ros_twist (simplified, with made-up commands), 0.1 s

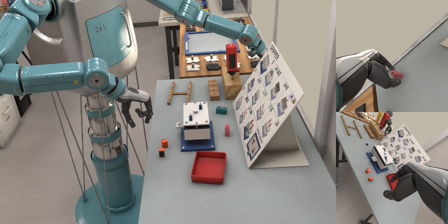R 410 -248 992, 0 0 -100, 57 82 0, 17, tips 15 24 124, 15 69 125, 7 44 74. L 584 492 840, 0 0 -100, -87 -49 0, 17, tips 16 -24 125, 15 -69 125, 6 -44 74. Base. Camera 1039 -1012 1599, -49 71 -51, 85 52 -9

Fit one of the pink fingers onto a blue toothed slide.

right_twist: {linear: {x: 0.000, y: 0.000, z: 0.000}, angular: {x: 0.00, y: 0.00, z: 0.00}}
right_gripper: {position: 0.018}
right_thumb: {thumb_x: 0.000, thumb_y: 0.000, thumb_z: 0.000}
right_index: {index_x: 0.000, index_y: 0.000, index_z: 0.000}
right_middle: {middle_x: 0.000, middle_y: 0.000, middle_z: 0.000}
left_twist: {linear: {x: 0.000, y: 0.000, z: 0.000}, angular: {x: 0.00, y: 0.00, z: 0.00}}
left_gripper: {position: 0.012}
left_thumb: {thumb_x: 0.001, thumb_y: -0.047, thumb_z: 0.003}
left_index: {index_x: 0.000, index_y: 0.040, index_z: 0.000}
left_middle: {middle_x: 0.000, middle_y: 0.000, middle_z: 0.000}
cmd_vel: {linear: {x: 0.000, y: 0.000}, angular: {z: 0.00}}
